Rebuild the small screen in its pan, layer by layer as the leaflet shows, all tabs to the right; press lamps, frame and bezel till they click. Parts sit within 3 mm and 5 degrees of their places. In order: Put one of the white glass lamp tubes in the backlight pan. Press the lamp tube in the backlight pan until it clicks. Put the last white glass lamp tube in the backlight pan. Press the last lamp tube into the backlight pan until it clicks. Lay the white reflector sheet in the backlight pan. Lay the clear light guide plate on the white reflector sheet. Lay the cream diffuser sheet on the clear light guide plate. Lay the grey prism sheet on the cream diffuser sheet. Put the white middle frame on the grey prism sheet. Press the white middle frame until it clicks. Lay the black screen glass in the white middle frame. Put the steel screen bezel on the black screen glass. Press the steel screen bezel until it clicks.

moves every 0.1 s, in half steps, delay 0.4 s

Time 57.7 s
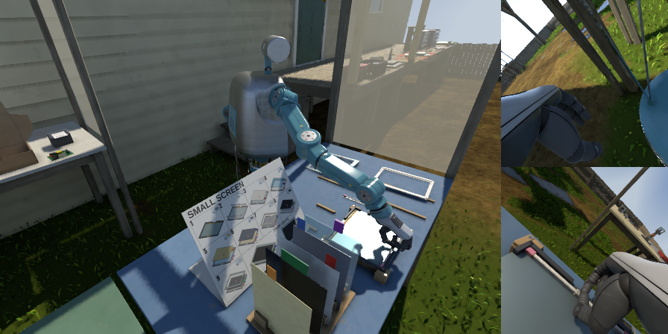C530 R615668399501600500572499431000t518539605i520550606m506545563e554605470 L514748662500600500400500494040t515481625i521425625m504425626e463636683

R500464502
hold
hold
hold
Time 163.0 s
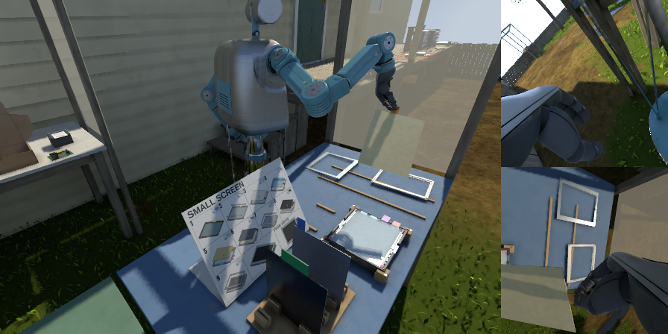C530 R629578473532567433518565573000t514542624i520551625m502553624e554562465 L495706653500600500404500474040t515481625i521425625m504425626e434597654

R487596460481508509500t506534481m499492496
R487594460479508510500
R487594460479508510500
R485596460479508510500m500490495
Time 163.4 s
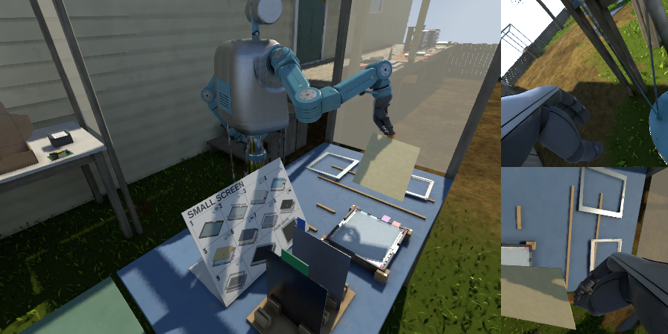C530 R626598464523558422517576562000t515542624i521550625m506553624e548566466 L495706653500600500404500474040t515481625i521425625m504425626e434597654

R485596462479506510500
R485596462479508510500
R485592462479508510500
R488576468481506507500
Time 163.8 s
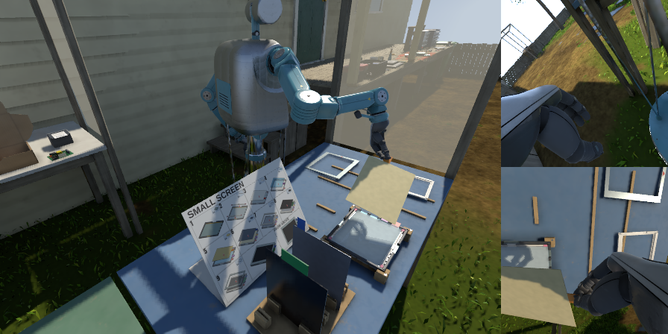C530 R623619454514547413515586549000t514542624i521550625m504553625e549567466 L495706653500600500404500474040t515481625i521425625m504425626e434597654

R492558477487504504500
R494532489492502503500
hold
R500502500
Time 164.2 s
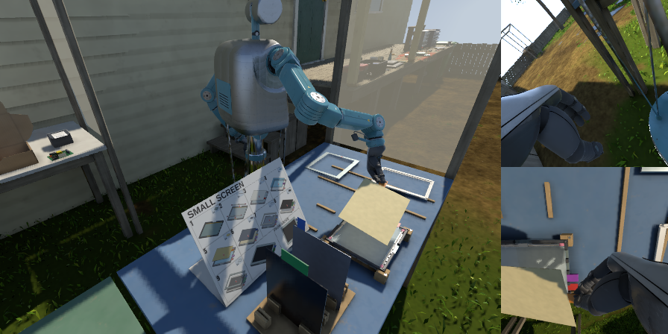C530 R619638446506533406510594534000t514542624i521550625m504553625e556569469 L495706653500600500404500474040t515481625i521425625m504425626e434597654

hold
R500500500
R500500500500500498500
R498508500499502492500t508534481
